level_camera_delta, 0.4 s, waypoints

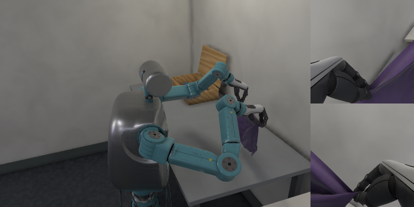R 442 653 1027, 43 90 4, 90 -43 9, 0, tips 14 42 124, 22 50 125, 2 46 125. L 425 653 1274, 9 100 0, -100 9 -1, 0, tips 15 -40 126, 21 -51 126, 2 -49 125. Base. Camera 963, -4 44 90, 100 8 0

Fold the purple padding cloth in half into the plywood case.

R497498496502501479500t504529486i498482491m502491495 L497497503500499498501t504467485i498521490m502509495 B500500500
